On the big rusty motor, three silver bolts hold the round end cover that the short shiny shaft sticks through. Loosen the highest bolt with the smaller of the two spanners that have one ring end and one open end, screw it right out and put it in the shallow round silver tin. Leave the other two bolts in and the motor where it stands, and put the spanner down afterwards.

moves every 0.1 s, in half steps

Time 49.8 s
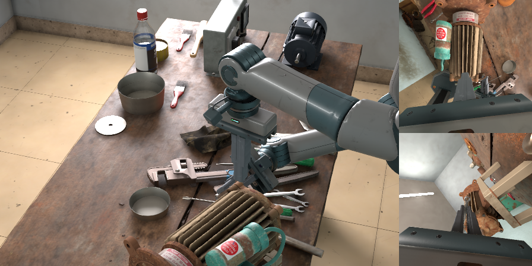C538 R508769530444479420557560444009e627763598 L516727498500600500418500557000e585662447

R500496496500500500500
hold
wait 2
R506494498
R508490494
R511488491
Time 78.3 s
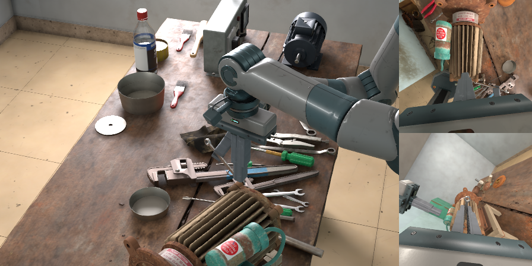C538 R505740532449512415469590532009e616757618 L516727498500600500418500557000e585662447

R519464483532498534500
R521466482532498534500
R522468480530496535500e487498501
R524470479530496535500
R525472478532498534500
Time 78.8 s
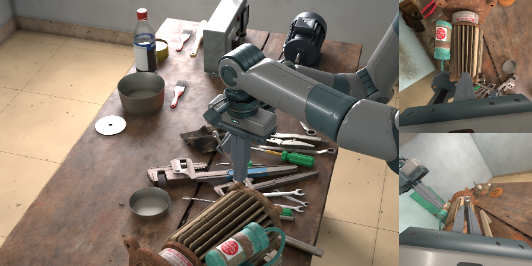C538 R508734529445520419449569551009e614757619 L516727498500600500418500557000e585662447

R527474477533498536500
R526476475533498536500
R528478475532498534500
R528480475532498534500
R530482474532498534500
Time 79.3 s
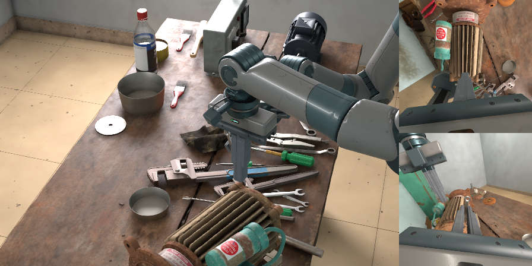C538 R513730524439525425435539565009e613757617 L516727498500600500418500557000e585662447

R530486474533496536500
R532488473533496536500
R532490473533498536500e505508482
R532494473533498536500e510508478
R532496473533498536500
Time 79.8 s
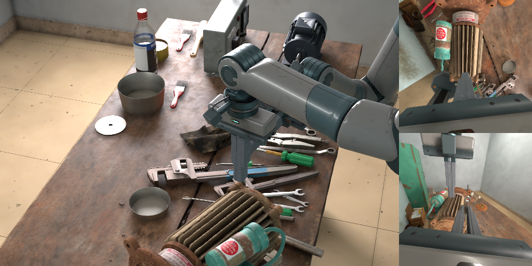C538 R517728520433527430429507570009e615759613 L516727498500600500418500557000e585662447

R531498471535498535500
R531502471535498535500
R530504474535498535500
R530506474535496535500
R530510474535498535500
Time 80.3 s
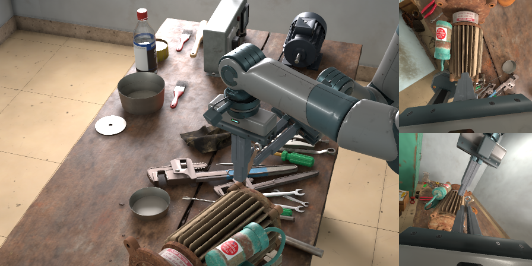C538 R523729515427525437432472568009e619760609 L516727498500600500418500557000e585662447

R528512475535498535500
R528514475535498535500
R527518477535498535500
R525520478535498535500
R524522479537498534500
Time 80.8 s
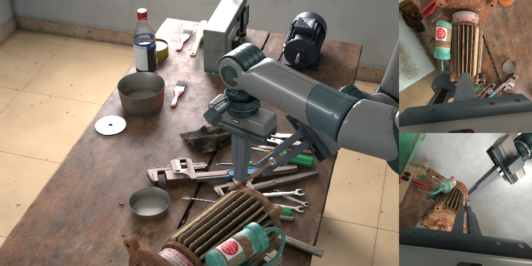C538 R528732510421521442443441557009e626761607 L516727498500600500418500557000e585662447

R522524480537498534500
R521526482537500534500
R521528482537500534500
R518530486537500534500
R516532487537500534500
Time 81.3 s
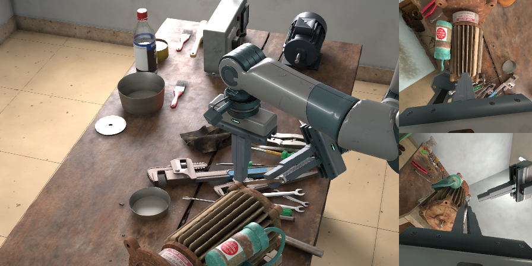C538 R532738506416513447464414536009e633762606 L516727498500600500418500557000e585662448

R515532489537500534500
R511534491537500534500
R510534493537500534500
R508534494537500534500
R505532496533500531500
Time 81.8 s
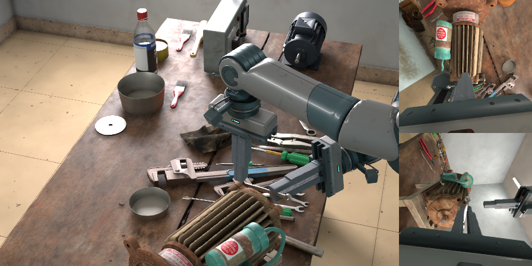C538 R534745504414504449488402513009e639762606 L516727498500600500418500557000e585662448

R504528498529500527500
R502522499522500521500
R501514502515502515500
R501502502504502505500
R501492502495502493500
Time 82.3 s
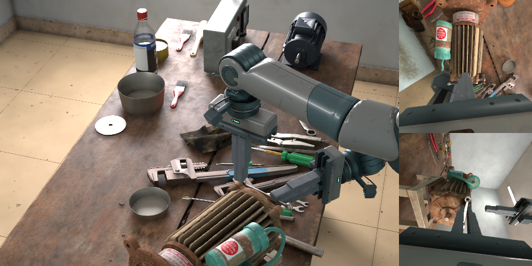C538 R534749504414500449499400502009e644762604 L516727498500600500418500557000e585662448

R504488498491502489500
R508488494492500491500
R516492491493500494500
R521496489
R519498489
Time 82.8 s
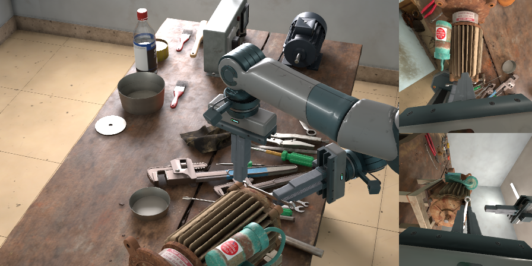C538 R535747503414503450493400507009e644762604 L516727498500600500418500557000e585662448

hold
R506502498
hold
R502500499
hold
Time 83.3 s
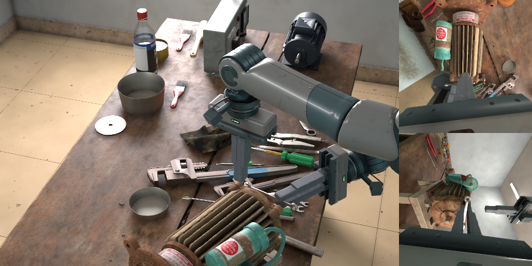C538 R537748502414502449493400507009e645762603 L516727498500600500418500557000e585662447

R504488500493500494500
R511474504481500482500
R507456510465500465500
R498440516452500449500
R483426525436500434500
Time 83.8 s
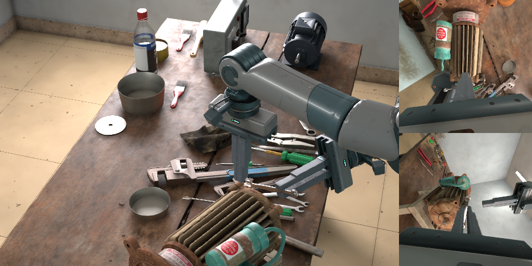C538 R536741504415510448472408527009e642762604 L516727498500600500418500557000e585662448

R467416534422500421500
R455418546411498410500
R444428557406498405500
R437442565406498404500
R431462572406500404500
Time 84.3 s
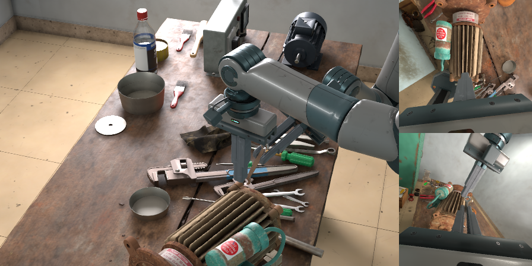C538 R525726515428526435430476568009e621761607 L516727498500600500418500557000e585662448

R426482576406500404500
R423508579403500403500e463480555
R425530578400500402500e485484546
R432552573400502400500e504492524
R440572563400502400500e515502500
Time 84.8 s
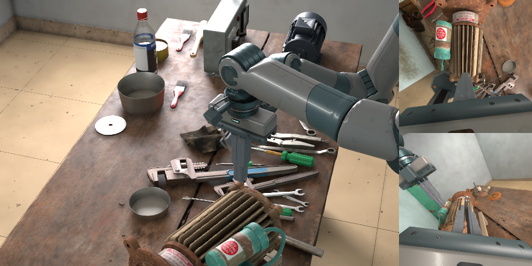C538 R508732531447520418449570550009e613757618 L516727498500600500418500557000e585662447

R454590550400502400500e521514469
R468604536399502398500e527522442
R484612518399502398500
R502614499399502398500
R522612480401502399500
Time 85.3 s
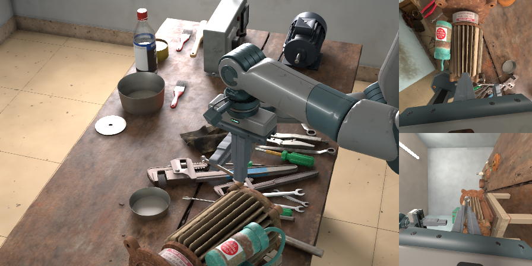C538 R503755537451493413518597482009e620761607 L516727498500600500418500557000e585662447

R536604467405502402500
R545586458414500413500
R545566458426500425500
R539544464442500442500
R530528469460500458500
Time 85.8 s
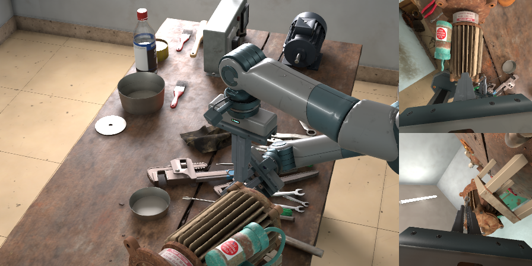C538 R511771529442476422562549439009e631764589 L516727498500600500418500557000e585662447

R516512478479500476500
R504504485491500489500
R498498490
R496496491
hold
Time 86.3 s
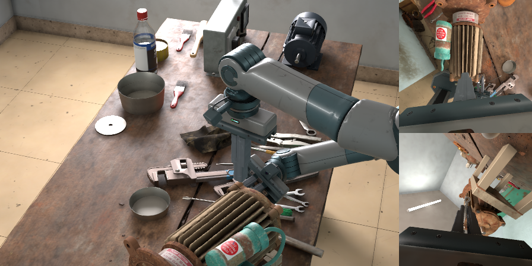C538 R511772526440476424566540436009e634764586 L516727498500600500418500557000e585662448

hold
hold
hold
R505492496498498501500
R507488495
R509486492
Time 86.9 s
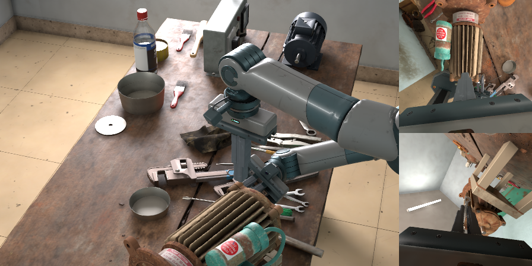C538 R511771526440476424566539436009e633764585 L516727498500600500418500557000e585662447

R509484492
R511480491
R508484494
R504488498502500504500
R499490503507500510500
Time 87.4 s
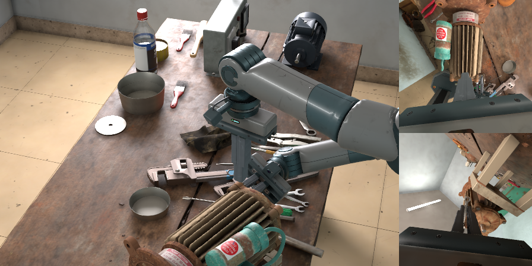C538 R512769525441476423566540436009e635764586 L516727498500600500418500557000e585662447

R494486507513500516500
R491482510518500521500
R489478514525500526500
R485474515530500533500
R483470516531500537500
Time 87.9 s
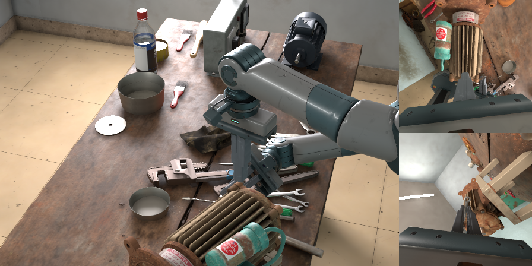C538 R509767528444480420557561445009e631764590 L516727498500600500418500557000e585662447

R485468515532500538500
R487462515534500538500
R489460514534500538500
R490460511533498536500
R491460508531498537500
